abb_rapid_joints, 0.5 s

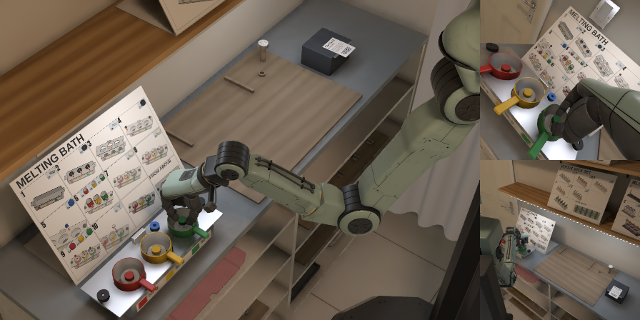R joints -4 19 109 -14 -93 18, 665 8 87, 0 0 -100, 94 -34 0, 7, tips 20 38 149, 21 75 151, 8 54 76, -13 52 67. Torso joints 666. Base. Camera 479 1081 1422, 3 -69 -72, -100 -4 0
MoveAbsJ [-3.8,19.0,108.6,-13.9,-92.6,18.4], vmax, fine, tool0;
g_MoveTo 7.4;
Set_thumb [20.1,38.0,148.5];
Set_index [21.2,74.6,150.9];
Set_middle [8.1,54.4,75.7];
Set_ring [-13.3,51.8,67.3];
Set_torso [666.4];
Set_base [0.0,0.0,0.0];

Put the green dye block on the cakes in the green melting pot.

g_MoveTo 13.3;
Set_thumb [20.0,33.2,148.5];
Set_index [20.3,78.0,151.0];
Set_middle [8.1,53.4,76.8];
Set_ring [-13.3,50.8,68.3];
